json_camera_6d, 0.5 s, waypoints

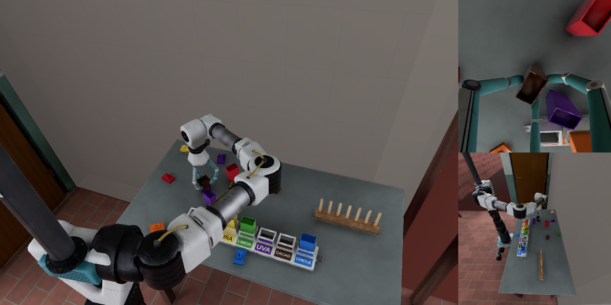R -109 131 1405, 8 71 70, 58 53 -61, 41, tips 0 -28 200, 25 14 200, -21 13 200. Base. Camera 1131, -8 -71 -70
{"arm": {"position": [-0.109, 0.131, 1.405], "rotation": [0.808, -0.458, 0.370, 0.583, 0.534, -0.612], "gripper": 0.041, "thumb": [0.000, -0.028, 0.200], "index": [0.025, 0.014, 0.200], "middle": [-0.021, 0.013, 0.200]}, "base": [0.000, 0.000, 0.000]}

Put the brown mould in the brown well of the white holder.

{"arm": {"position": [-0.109, 0.131, 1.405], "rotation": [0.808, -0.458, 0.370, 0.583, 0.534, -0.612], "gripper": 0.018, "thumb": [0.000, -0.014, 0.196], "index": [0.013, 0.006, 0.196], "middle": [-0.008, 0.003, 0.195]}, "base": [0.000, 0.000, 0.000]}
